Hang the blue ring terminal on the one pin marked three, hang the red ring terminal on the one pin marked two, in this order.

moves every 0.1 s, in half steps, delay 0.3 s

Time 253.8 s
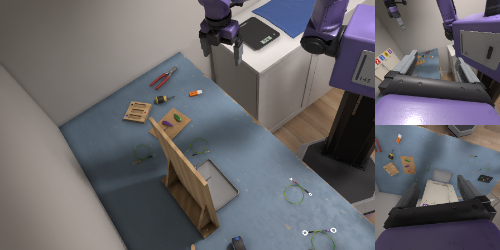C555 R496674426500600500586500449094e577631447 L610688371444507583576544548094e720668349

hold
R499502498500496500500
R499506494503492501500
R497514488507482503500
R494524478513470506496
R490534468519456507500
R488540461522444510493
R485544455525436511500
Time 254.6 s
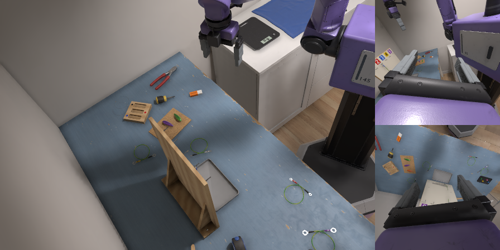C555 R496675425499600502589502454090e576631447 L610688371444507583576544548094e720668349

R484548454526434512492e496504489
R483550452526432512500e491502494
R483550452526432512493e490500499
R483548449523432512500e491502496
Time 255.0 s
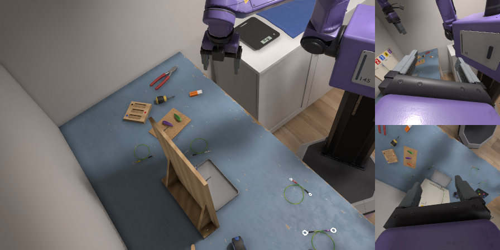C555 R494680420493599511597509479083e576632444 L610688371444507583576544548094e720668349

R482548448523432512492
R481550446522432513500e488502496
R482550443522430513492e482500501
R481552441522430513500
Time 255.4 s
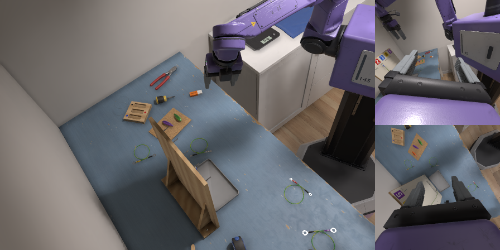C555 R491689412479595521596516522060e574633443 L610688371444507583576544548094e720668349

R483552440519430512492
R482552439517430513500
R482554436517430513491
R482554431514428512500
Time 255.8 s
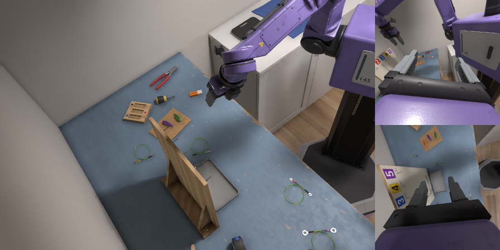C555 R489696404466591523582517554052e572633442 L610688371444507583576544548094e720668349

R482556431513428513500
R486546443509442511500e467504508
R491530466504464507500e449500531
Re427500553
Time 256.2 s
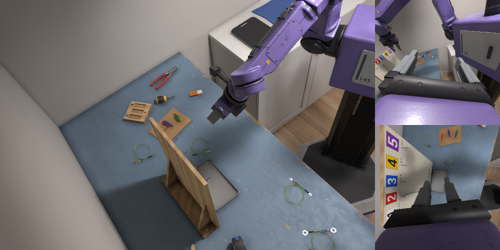C555 R486705394453587516555514583035e570634441 L610688371444507583576544548094e720668349

R498504497e412504567
Re405512571
Re401522569
Re399534565
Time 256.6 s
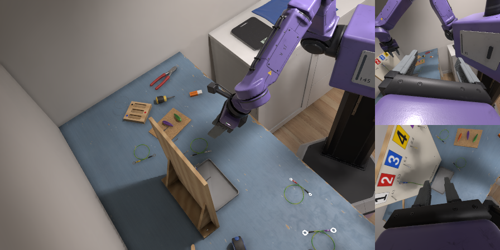C555 R484711386446584507531512594035e563634444 L610688371444507583576544548094e720668349

Re401544560
Re402554554
Re405562548
Re410568540
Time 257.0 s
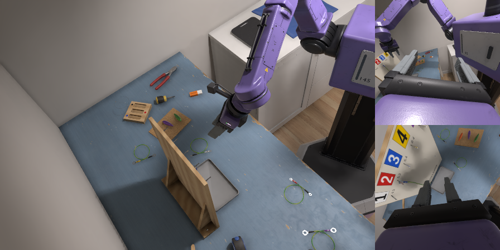C555 R484711386446584506531513594035e547637455 L610688371444507583576544548094e720668349

Re415574533
Re422578526
R497500499500498500491e431578521
R494514483500482504500e444570512
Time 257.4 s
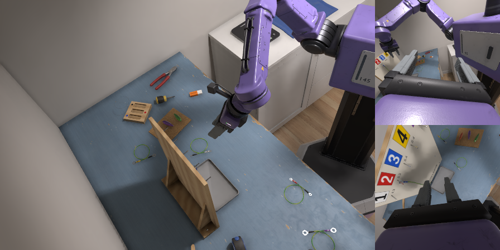C555 R484711386446584506531513594035e532646463 L610688371444507583576544548094e720668349

R490530460501460509500
R488544442499442514500
R489548432497434518500
R492542437494432525500
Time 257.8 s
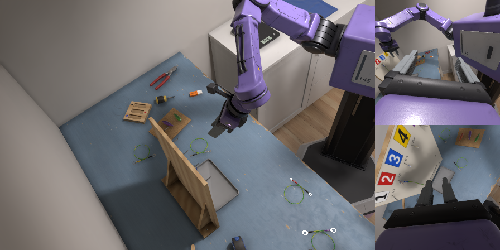C555 R484711386446584505529513595026e521658466 L610688371444507583576544548094e720668349

R494534443493432530500
R495524454496434535500
R496518463500438539500
R492514467504444542500
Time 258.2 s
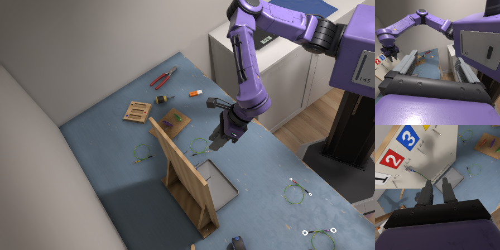C555 R482718376440579486496514599026e516665467 L610688371444507583576544548094e720668349

R489512470508448540500
R485510472507460531500
R483510480505472520500
R487506487503484512500
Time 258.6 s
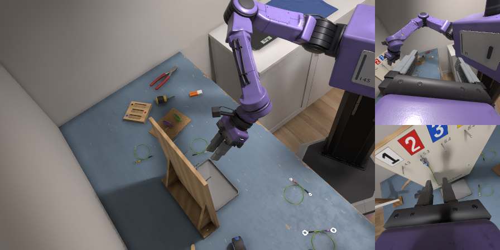C555 R481721370434566464461511591026e514670472 L610688371444507583576544548094e720668349

hold
hold
hold
R493500497
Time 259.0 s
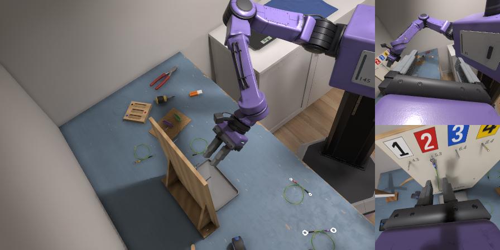C555 R478723366433558454444501583026e513672473 L610688371444507583576544548094e720668349

R486502492502500503494
R474504483504498507500
R467506476503498510500
R462504472502498508500
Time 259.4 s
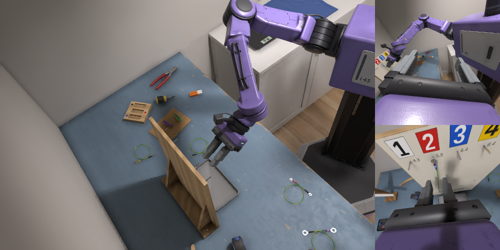C555 R477723365433557453442500582023e513672473 L610688371444507583576544548094e720668349

R464502475501498506497
R470500478
R477500486
hold
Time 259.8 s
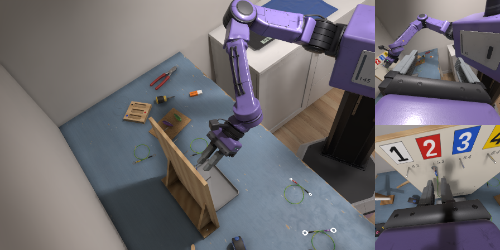C555 R472724362431555453442496581017e513671469 L610688371444507583576544548094e720668349

R492500495
hold
R500498500500500500483
R500498500
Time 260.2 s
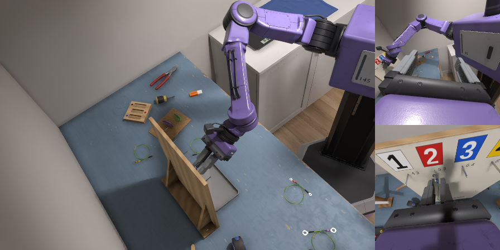C555 R469724359430554453441495581017e513672466 L610688371444507583576544548094e720668349

hold
hold
hold
hold
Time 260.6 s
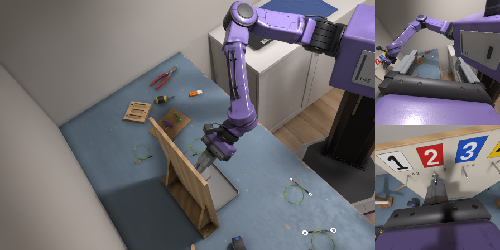C555 R468724359430554453441495581004e513672466 L610688371444507583576544548094e720668349

R501498502
hold
R506496506
R512496509
R516496511
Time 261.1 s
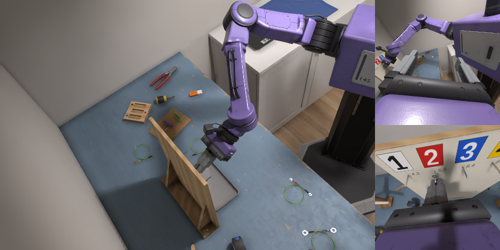C555 R469723359430554453441495581004e513672466 L610688371444507583576544548094e720668349

R520496514
R521496515
R522496517
R525496522
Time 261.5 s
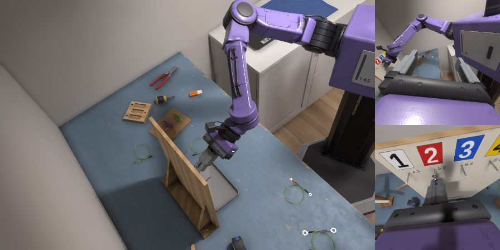C555 R470723360430554453441495581004e513671467 L610688371444507583576544548094e720668349

R525496529
R508496544
R484498559
R461500563
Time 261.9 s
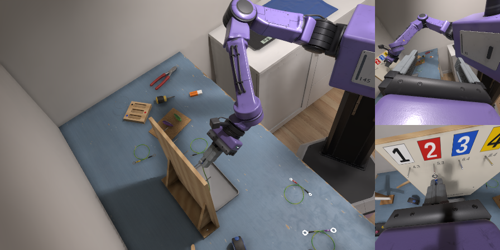C555 R474722364430554453441495581004e513671471 L610688371444507583576544548094e720668349

R450504560
R453504538
R462504514
hold
